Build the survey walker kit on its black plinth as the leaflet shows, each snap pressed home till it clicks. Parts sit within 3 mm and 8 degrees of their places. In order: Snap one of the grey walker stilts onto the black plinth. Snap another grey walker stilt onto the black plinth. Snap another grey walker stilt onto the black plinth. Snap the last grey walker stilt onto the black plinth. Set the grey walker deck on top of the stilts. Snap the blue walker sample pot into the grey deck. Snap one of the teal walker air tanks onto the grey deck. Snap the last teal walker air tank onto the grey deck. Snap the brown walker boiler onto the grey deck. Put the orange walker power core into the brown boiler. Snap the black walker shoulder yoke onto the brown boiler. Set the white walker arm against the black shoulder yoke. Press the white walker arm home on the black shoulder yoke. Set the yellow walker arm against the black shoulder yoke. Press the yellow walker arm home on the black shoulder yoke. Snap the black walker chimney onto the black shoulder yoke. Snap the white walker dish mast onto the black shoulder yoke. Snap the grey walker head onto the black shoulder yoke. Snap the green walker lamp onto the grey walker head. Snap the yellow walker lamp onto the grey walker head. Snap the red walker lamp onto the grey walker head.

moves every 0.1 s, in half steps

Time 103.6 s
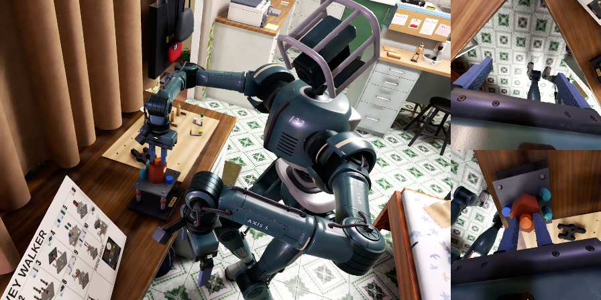C538 R472686456500600501403500526027e485639529 L509663352500600500462500592110e582620339

R499474504500502500500
R496452512502508501496
R480460541502528501500
R465488572500548500500
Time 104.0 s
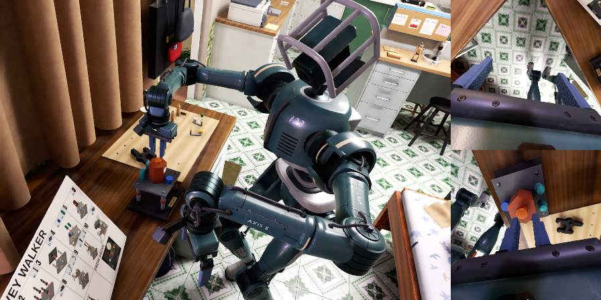C538 R470679460500600501406499535023e485637532 L509663351500600500462500592110e582620339

R460522588498556499500
R461548584500556500500e522516569
R463564578500552500500e524520563
R465572572500548500500e523524552
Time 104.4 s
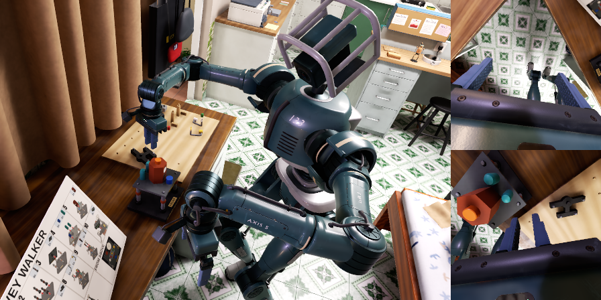C538 R461688478500600501428500569023e490640547 L509663352500600500462500592110e582620339

R465578572500546500500e524524547
R465578572502548501500
R466576570502546501500
R468576569500546500500
